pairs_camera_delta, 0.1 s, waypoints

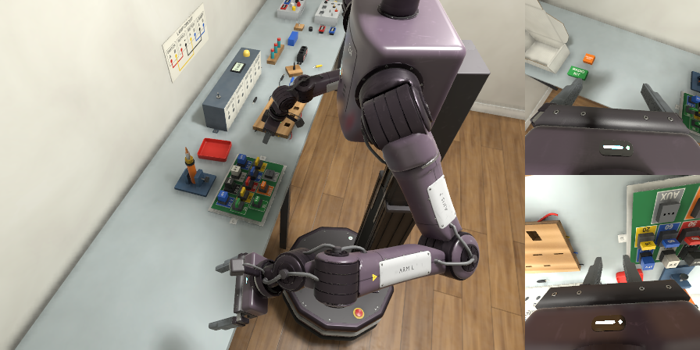R 20 -148 1350, -25 53 81, -35 73 -59, 38. L -91 254 738, -73 41 54, 3 -78 63, 110. Base. Camera 1051, -3 -63 -77

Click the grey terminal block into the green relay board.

R: position x=+20 y=-96 z=+78 rotation rx=+0.4 ry=-1.3 rz=-0.9 | L: position x=-1 y=+1 z=+0 rotation rx=+0.0 ry=+0.0 rz=+0.0 | base forward=+0 left=+0 turn_left=+0.0
